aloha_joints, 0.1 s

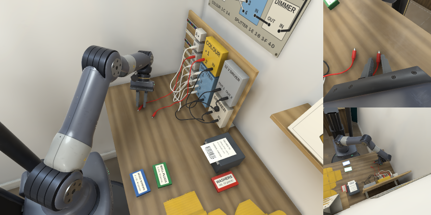R joints -50 64 51 -7 100 168, 392 351 23, -27 -51 -82, -89 46 1, 24. Torso joints 429. Base. Camera 267 -258 719, 24 61 -76, 94 -33 2
[-0.870, 1.109, 0.888, -0.126, 1.743, 2.928, 0.22, 0.429, 0.000, 0.000, 0.000]

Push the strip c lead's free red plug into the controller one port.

[-0.868, 1.109, 0.911, -0.125, 1.719, 2.930, 0.22, 0.429, 0.000, 0.000, -0.001]
